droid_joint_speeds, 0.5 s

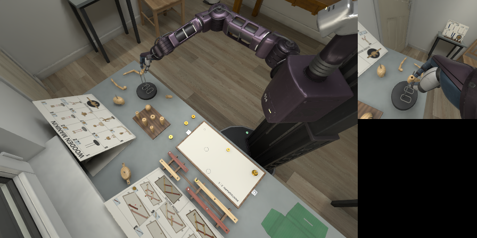R joints 97 49 -106 83 56 -58 105, 653 -284 922, 31 26 -92, 65 -76 0, 6, tips 13 24 105, 13 49 106, 6 37 57, -8 34 50, -18 34 45. Torso joints 592. Base. Camera 480 363 1606, 0 -46 -89, -100 3 -2

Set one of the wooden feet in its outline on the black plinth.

[-0.05, 0.01, 0.00, 0.00, -0.05, 0.05, 0.05, 1.00, 0.000, 0.000, 0.000, 0.000, 0.000, 0.000, 0.000, 0.000, 0.000, 0.000, 0.000, 0.000, 0.000, 0.000, 0.000, 0.000, 0.000, 0.000, 0.000]
